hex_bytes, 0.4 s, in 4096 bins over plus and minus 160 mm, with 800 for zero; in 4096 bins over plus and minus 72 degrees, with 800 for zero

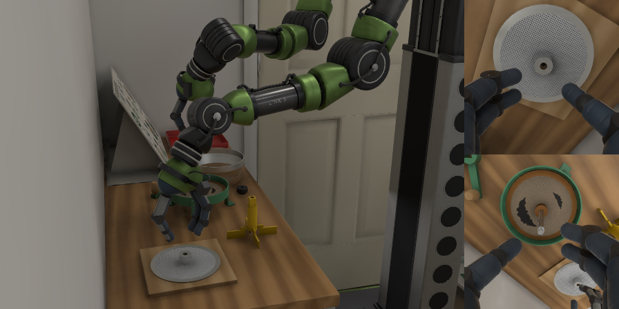R -88 367 1168, 0 100 1, 93 0 -37, 38, tips 0 -28 145, 12 27 147, -12 27 147. L -103 487 917, 0 100 0, -80 0 -59, 39, tips 0 29 146, 12 -28 147, -12 -27 147. Base. Camera 569, 0 34 94, 100 1 0

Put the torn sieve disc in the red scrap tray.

8048049267FB7FC807B2580080080080080080080080080085580C888800800800AED800800800800800800800800800800800800
